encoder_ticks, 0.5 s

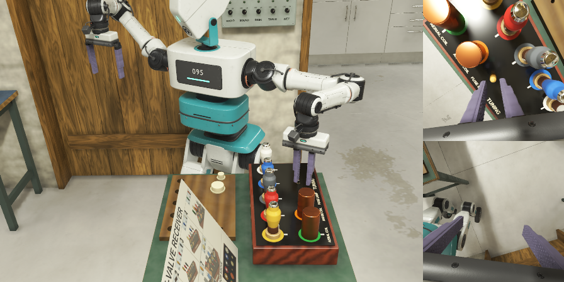R joints 23 127 10 118 -42 102 -151, 254 -359 1145, 0 0 -100, 0 -100 0, 128. L joints 43 91 -33 105 -87 100 -164, 357 498 952, 0 0 -100, 2 -100 0, 28. Torso joints 324. Base. Camera 1426 815 1724, -74 -45 -50, -49 87 -5
2315,3488,2165,3392,1572,3206,328,128,2542,3084,1677,3239,1063,3188,178,28,324,0,0,2048

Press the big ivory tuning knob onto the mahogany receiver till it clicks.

2315,3488,2165,3392,1572,3206,328,128,2607,3030,1740,3218,1053,3323,199,28,324,0,0,2048
